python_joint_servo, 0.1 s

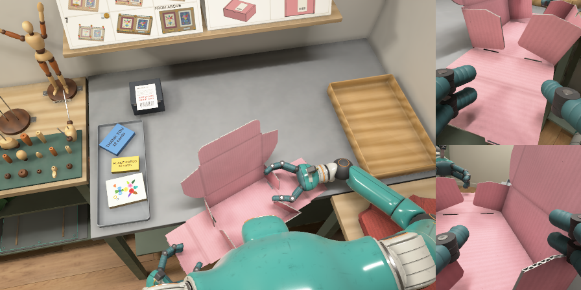R joints 21 48 -33 91 140 -61 -22, 367 -110 864, -1 100 -6, 98 2 18, 73, tips 0 -46 145, 12 45 147, -12 45 147. L joints 12 83 -85 126 61 43 58, 200 194 823, 60 -77 -22, -79 -62 1, 59, tips 0 39 145, 12 -37 147, -12 -37 147. Torso joints 483. Base. Camera -94 170 1944, 51 -11 -85, -20 -98 1
right.servo_j([0.360, 0.836, -0.572, 1.592, 2.445, -1.073, -0.386])
right.gripper.move(0.073)
right.move_thumb(0.000, -0.046, 0.145)
right.move_index(0.012, 0.045, 0.147)
right.move_middle(-0.012, 0.045, 0.147)
left.servo_j([0.202, 1.449, -1.478, 2.201, 1.069, 0.751, 1.016])
left.gripper.move(0.059)
left.move_thumb(0.000, 0.039, 0.145)
left.move_index(0.012, -0.037, 0.147)
left.move_middle(-0.012, -0.037, 0.147)
torso.move(0.483)
base.move(0.000, 0.000, 0.000)

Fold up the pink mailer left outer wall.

right.servo_j([0.365, 0.833, -0.580, 1.578, 2.448, -1.077, -0.369])
right.gripper.move(0.074)
right.move_middle(-0.012, 0.044, 0.147)
left.servo_j([-0.035, 1.356, -1.343, 2.372, 1.432, 0.689, 0.519])
left.gripper.move(0.060)
left.move_index(0.012, -0.038, 0.147)
left.move_middle(-0.012, -0.038, 0.147)
torso.move(0.482)
